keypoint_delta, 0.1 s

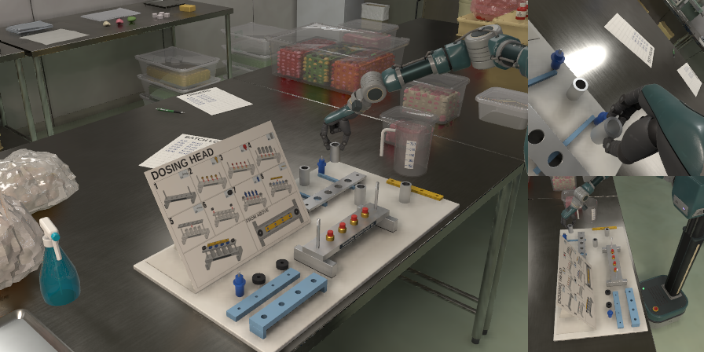R 211 738 1660, 1 100 0, -91 1 41, 22, tips 15 27 124, 25 65 126, 6 63 125, -10 42 57, -22 42 51. Base. Camera 861, -1 45 89, 100 1 0

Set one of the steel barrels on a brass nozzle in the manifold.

R495492443489500507514500492t503521493i497486495m500492497r500500500l500500500 B500500500
